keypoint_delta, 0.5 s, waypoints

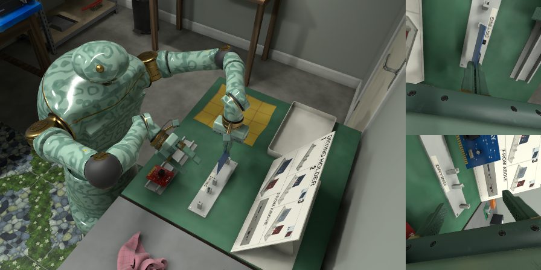R 14 925 673, 78 45 -44, 39 -89 -22, 102. L 142 907 737, -1 100 -9, -88 3 47, 1. Base. Camera 1042, 5 75 66, 100 -6 0

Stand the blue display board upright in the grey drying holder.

R464460460375551570462646520 L506510508498499489490499493 B500500500
